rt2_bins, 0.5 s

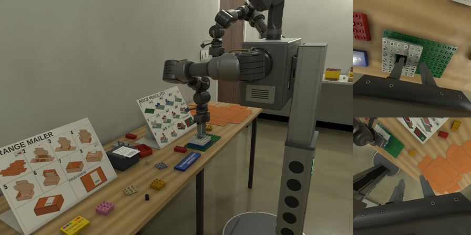R 420 -239 401, 0 0 -100, 79 -62 0, 39. L 401 -5 63, 0 0 -100, -2 -100 0, 41. Base. Camera -220 1250 633, 50 -80 -32, -85 -52 -3

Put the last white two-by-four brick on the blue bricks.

0 128 128 128 128 128 128 164 131 127 132 128 128 128 252 128 128 128
